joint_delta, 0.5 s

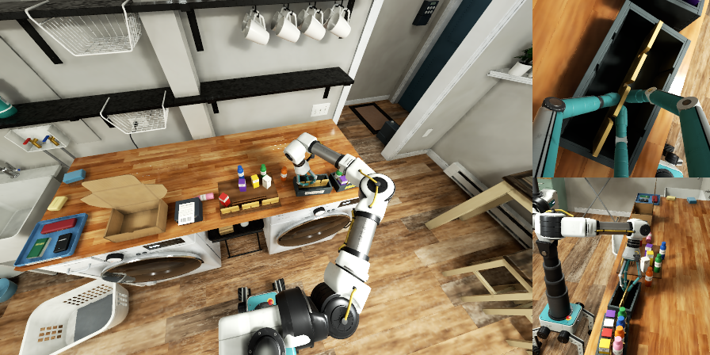R joints 116 42 -121 77 -89 95 34, 594 -366 1090, -3 -41 -91, -100 8 -1, 7, tips 0 -7 200, 10 5 199, -9 5 199. Torso joints 418. Camera 59 -22 1935, 59 -10 -80, -18 -98 0

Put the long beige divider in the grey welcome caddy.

R507498485504508492502503t500498500i501500500m499500500 T501
